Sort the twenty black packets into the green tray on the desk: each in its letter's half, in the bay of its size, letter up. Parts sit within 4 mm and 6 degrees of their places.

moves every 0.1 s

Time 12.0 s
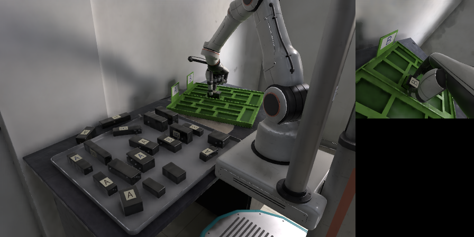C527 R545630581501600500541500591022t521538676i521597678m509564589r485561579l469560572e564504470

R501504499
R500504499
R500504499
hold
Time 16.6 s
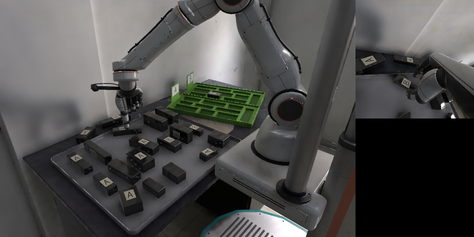C527 R440625483500600500479500598030t521531677i522602678m509562605r486557594l470556584e535502433

R502499500
hold
hold
R501501500500499501500t500502500i500498500
R501504499
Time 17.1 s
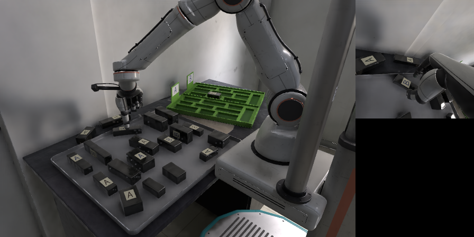C527 R440626483499600500478499598030t522531677i522602678m509562605r486557594l470556584e535502433

R501509499
R501513500
R501515500
R501513500
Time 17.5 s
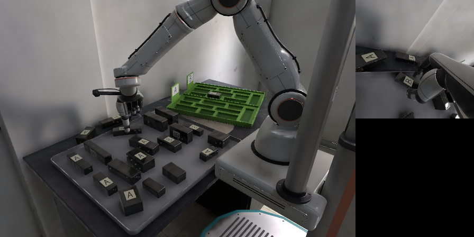C527 R440631483499600500478500597028t522533677i522601678m509562605r486557594l470556584e532504434

R501507500
R502502500
hold
hold
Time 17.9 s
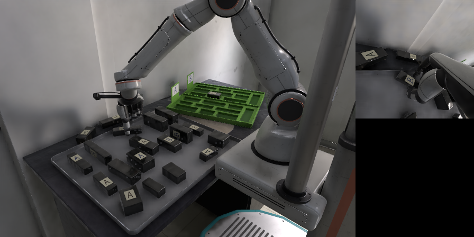C527 R440633483499600500478499597028t522533677i522601678m509562605r486557594l470556584e531504434

Rt500502500i500496500
Rt500508500i500490500
Rt500511500i500488500
Rt500510500i500493499
Rt500499500
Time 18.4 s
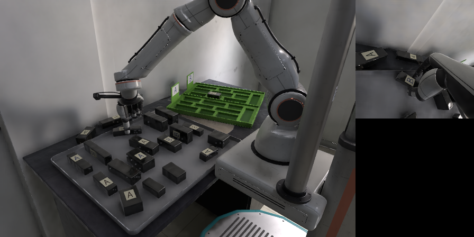C527 R440633483499600500478499597016t522540677i522592679m509562605r486557594l470556584e531504434

Rt501511496i502485495m500500498r500500498l500500499
Rt502524492i504472491m500499495r500500496l500500496
Rt503537487i506464486r500500496l501500496
R501498500t503537487i506465486m500500495r500500496l501501496
